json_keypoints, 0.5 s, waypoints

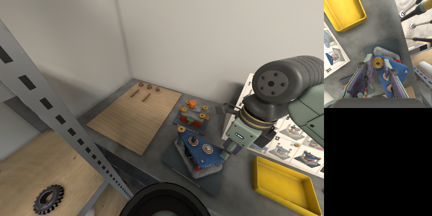R 423 -190 144, 0 0 -100, -66 75 0, 26. Base. Head 3 44. Camera 238 4 494, 72 4 -69, 5 -100 0
{"arm": {"points": [423.7, -190.4, 264.4, 438.5, -207.3, 144.3, 408.2, -172.9, 144.5]}, "base": [0.0, 0.0, 0.000], "head": [0.054, 0.766]}

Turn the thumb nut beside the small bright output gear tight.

{"arm": {"points": [424.1, -190.4, 268.4, 448.1, -207.7, 148.2, 398.7, -172.4, 148.6]}, "base": [-0.2, 0.1, 0.000]}
